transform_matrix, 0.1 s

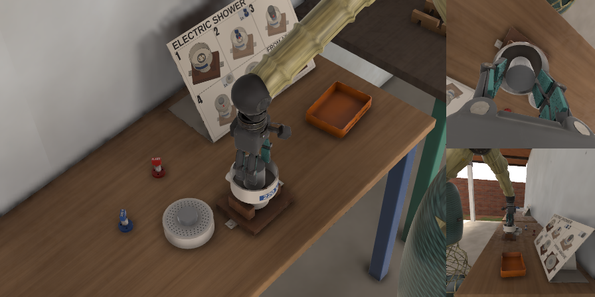R 589 97 152, 1 0 -100, -33 95 0, 63. Camera -161 826 1388, 51 -43 -75, -69 -72 -5
matrix: -0.945 -0.326 0.006 0.589 -0.326 0.945 0.002 0.097 -0.007 0.000 -1.000 0.152; gripper: 0.063

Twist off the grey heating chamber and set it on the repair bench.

matrix: -0.992 0.130 -0.002 0.588 0.130 0.992 0.003 0.097 0.002 0.003 -1.000 0.152
